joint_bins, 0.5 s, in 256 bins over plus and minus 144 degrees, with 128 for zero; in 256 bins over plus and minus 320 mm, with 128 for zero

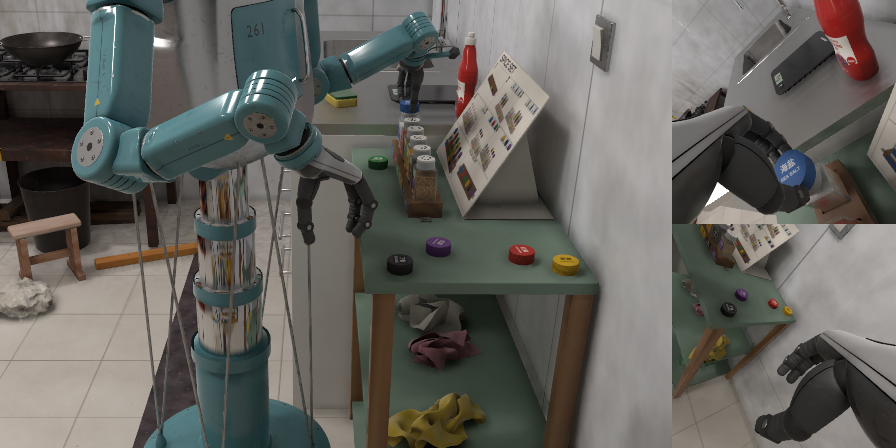R joints 17 34 4 103 65 -95 -47, 422 -309 213, 0 0 -100, 50 86 0, 54, tips 15 12 124, 21 81 126, 4 81 125. L joints -7 9 47 117 -27 -111 73, 144 572 142, 0 1 -100, 64 -77 -1, 39, tips 15 -18 124, 21 -73 125, 4 -72 125. Torso joints 480. Base. Camera 912 -1187 680, -44 80 -41, 87 49 1

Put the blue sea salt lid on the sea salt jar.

128 128 128 128 128 128 128 143 128 128 128 128 128 128 128 128 128 128 127 128 127 128 130 129 66 128 128 128 128 128 128 128 128 128 128 128 128 128
